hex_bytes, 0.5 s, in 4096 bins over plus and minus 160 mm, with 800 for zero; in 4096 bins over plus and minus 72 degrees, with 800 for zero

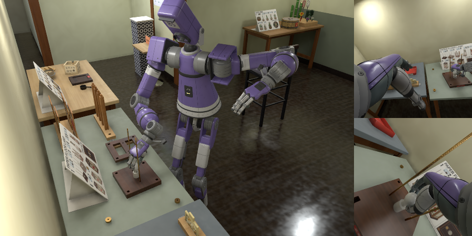R -235 992 1194, -30 95 -4, -56 -20 -81, 34, tips 16 22 124, 23 71 126, 6 71 125, -10 42 57. L 270 605 1110, -41 91 5, 66 26 71, 96, tips 15 12 123, 21 -106 124, 4 -106 125, -13 -107 122. Base. Camera 1095, -1 51 86, 100 2 0

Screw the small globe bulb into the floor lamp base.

8098038068BC751B2FA0580B73B82781286080D80B86F81A7FF7FD809800800800800800800000800800800800800800800800800800800800800800800
